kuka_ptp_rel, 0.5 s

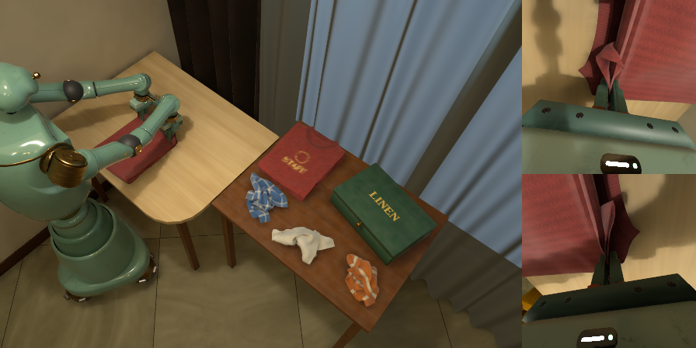R joints 54 -10 -14 39 144 122 64, 534 -98 39, -20 0 -98, 98 1 -20, 5. L joints 60 -2 -47 38 79 -114 -24, 534 90 39, -20 -1 -98, -98 0 20, 6. Torso joints 368. Base. Camera -105 -1189 1615, 41 34 -84, 66 -75 2

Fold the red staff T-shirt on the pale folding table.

R: PTP_REL {A1 2.60, A2 -0.98, A3 1.81, A4 -6.15, A5 0.94, A6 -3.83, A7 1.37}
R: GRIP(4.2)
L: PTP_REL {A1 1.75, A2 -1.81, A3 -0.08, A4 -5.79, A5 -0.73, A6 2.29, A7 -3.31}
L: GRIP(4.3)
